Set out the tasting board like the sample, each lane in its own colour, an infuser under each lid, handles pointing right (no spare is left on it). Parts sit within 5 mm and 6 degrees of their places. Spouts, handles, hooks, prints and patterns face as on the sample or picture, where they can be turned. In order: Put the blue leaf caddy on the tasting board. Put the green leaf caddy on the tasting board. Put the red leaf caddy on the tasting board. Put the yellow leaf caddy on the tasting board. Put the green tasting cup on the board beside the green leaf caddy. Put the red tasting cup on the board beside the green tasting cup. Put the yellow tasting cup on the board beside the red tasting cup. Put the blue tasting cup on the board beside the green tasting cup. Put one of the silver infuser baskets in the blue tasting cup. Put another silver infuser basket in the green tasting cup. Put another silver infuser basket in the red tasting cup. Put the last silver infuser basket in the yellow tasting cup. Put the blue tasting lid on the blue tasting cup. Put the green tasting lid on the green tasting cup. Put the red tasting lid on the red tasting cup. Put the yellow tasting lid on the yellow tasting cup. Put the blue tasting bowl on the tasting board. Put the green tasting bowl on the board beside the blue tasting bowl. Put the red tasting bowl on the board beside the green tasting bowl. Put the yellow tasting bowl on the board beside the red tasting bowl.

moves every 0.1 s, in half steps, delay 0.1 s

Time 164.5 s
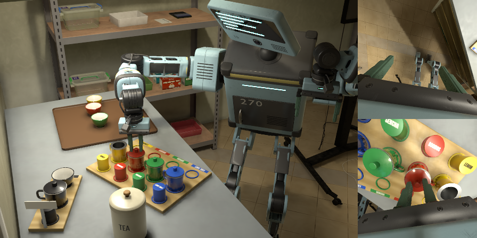C528 R457700565500600500400500501025e449644642 L614654540500600500406500533110e687622541

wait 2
R500480500
R500458500
R498436502
R497428512
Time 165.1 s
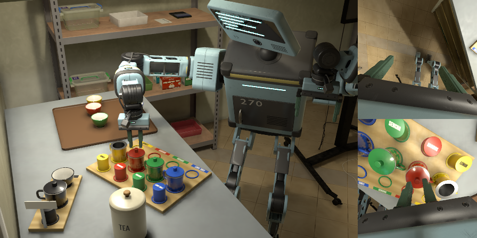C528 R457692566501600500400501501025e450642642 L614654540500600500406500533110e687622541

R496446543500500502500
R494478575
R492506597
R491520605500500500503
